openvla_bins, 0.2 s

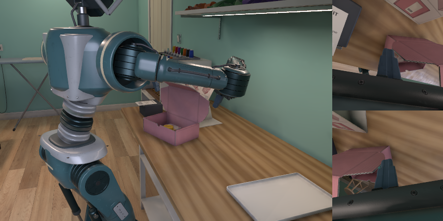R 223 -26 1206, -27 75 60, 62 61 -49, 0. L -48 -118 1487, 30 95 2, 60 -17 -78, 0. Base. Camera 530, 1 -95 -31

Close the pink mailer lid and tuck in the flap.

122 126 133 128 130 129 1 135 131 121 128 128 128 0 128 128 128
